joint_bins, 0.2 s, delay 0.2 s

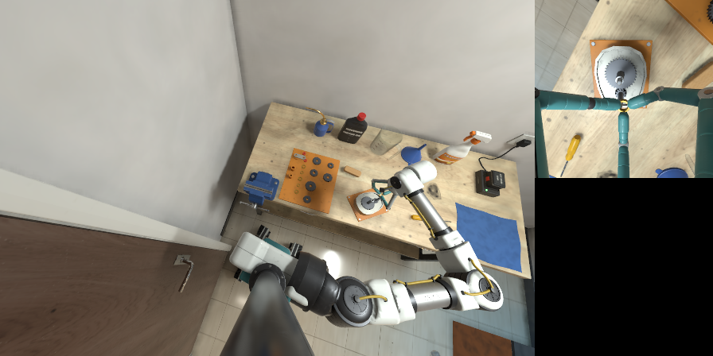R joints 73 63 -80 112 81 -89 34, 526 -332 122, -1 0 -100, 96 27 -1, 12, tips 0 -11 166, 11 6 167, -12 6 167. Torso joints 497. Base. Camera 26 16 1096, 32 17 -93, 46 -89 -1

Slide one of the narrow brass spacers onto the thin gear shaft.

128 128 128 128 128 128 128 0 128 128 128 129 128 129 128 128 128 128 128 128 128
